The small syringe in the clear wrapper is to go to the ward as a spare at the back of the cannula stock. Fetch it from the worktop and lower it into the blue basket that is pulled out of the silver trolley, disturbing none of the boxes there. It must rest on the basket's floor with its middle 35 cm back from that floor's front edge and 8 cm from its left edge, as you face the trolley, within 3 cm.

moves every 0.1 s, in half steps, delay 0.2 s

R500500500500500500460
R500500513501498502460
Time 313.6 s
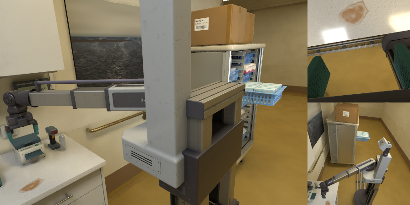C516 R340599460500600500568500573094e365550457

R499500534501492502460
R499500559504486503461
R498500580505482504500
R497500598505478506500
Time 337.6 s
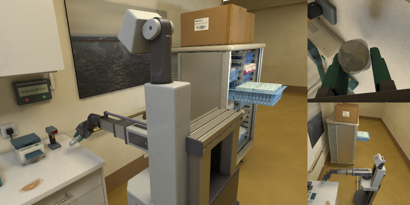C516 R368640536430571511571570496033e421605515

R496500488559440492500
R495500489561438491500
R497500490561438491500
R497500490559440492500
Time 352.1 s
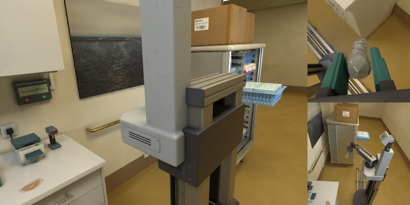C516 R495567546432572485479500598033e526532528

B500497497
B500491493
B500485488
B500479484
B500474480
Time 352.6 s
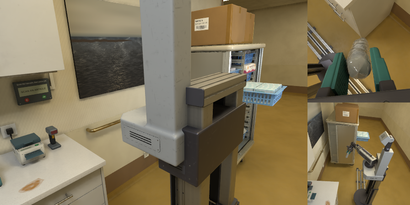C516 R499567549432572486481500598033e530532531

B501469475
B502464471
B503458468
B504453464
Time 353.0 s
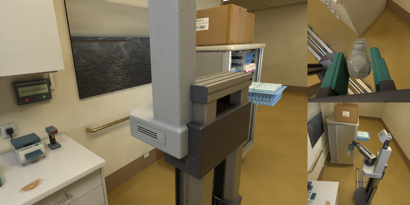C516 R516567560431572491488500599033e545532539

B506448460
B508444457
B510440455
B512437452
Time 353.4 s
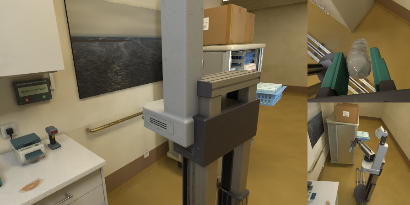C516 R545567577430572499499500600033e571532554

B516434450
B519433449
B522430447
B525429445
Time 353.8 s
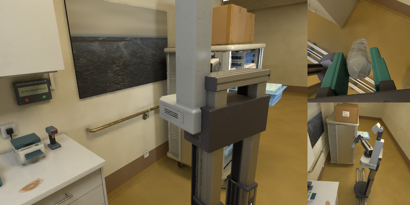C516 R581567597431572509513500599033e604532570

B529428444
B532430444
B534431445
B536434446
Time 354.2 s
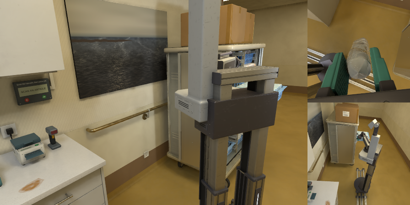C516 R623567617433572520529500596033e641532587

B539437446
B540440447
B541443448
B541447450
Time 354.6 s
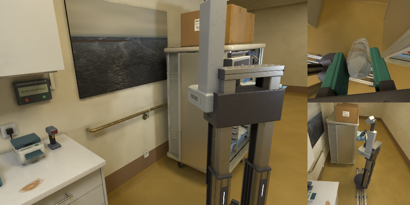C516 R662567633437572530544500590033e675532601

B540452453
B539457456
B539461458
B537465461
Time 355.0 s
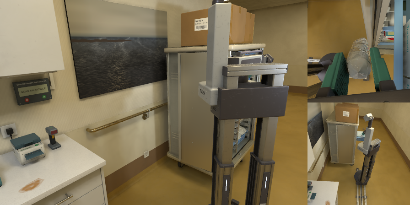C516 R695567645442572539556500583033e704532611

B533469465
B530474469
B527479473
B523482476
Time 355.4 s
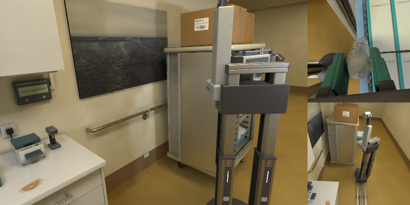C516 R719567652446572544564500577033e724532617

B518486481
B514489486
B510493490
B506496494
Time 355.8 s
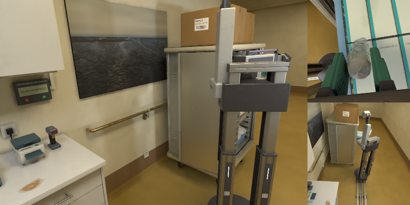C516 R732567655449572547568500573033e734532620

hold
hold
hold
hold
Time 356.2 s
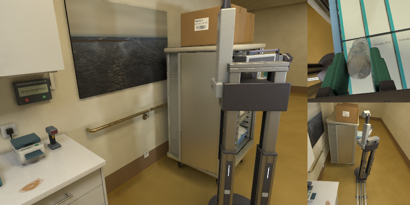C516 R734567655450572548569500572033e736532620

hold
hold
hold
hold
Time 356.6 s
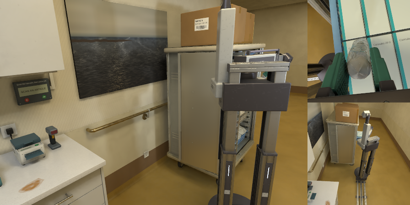C516 R734567655450572548569500572033e736532620

hold
hold
R486500516
R471500535
R454500555
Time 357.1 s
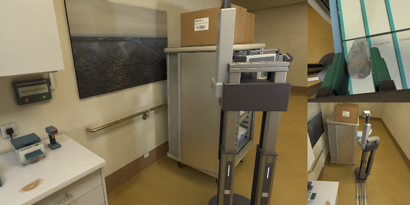C516 R734567655450572548569500572033e736532621

R445500564
R432500578
R426500588
R420500593
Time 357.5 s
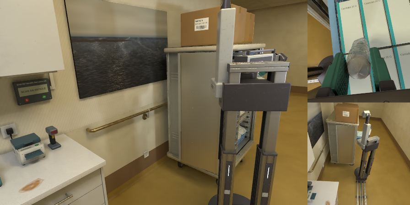C516 R725567666450572548569500572033e727532630

R420500593500498500500
R418502594499498498500
R419508591496500493500
R422520580488500486500
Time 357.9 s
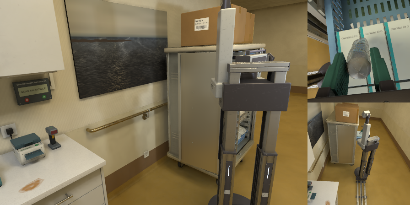C516 R710568684450573547569501573033e716532645

R429530568480500479500
R449534549477500473500
R465534532476500470500
R477530521475500473500
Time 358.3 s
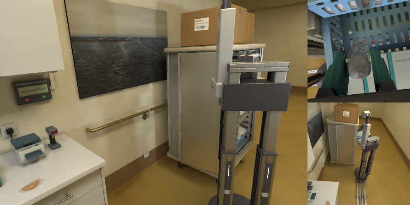C516 R696572699458582539568501573033e702532660

R483526515476500474500
R489518513480500479500
R491514509484500481500
R494508505489500488500
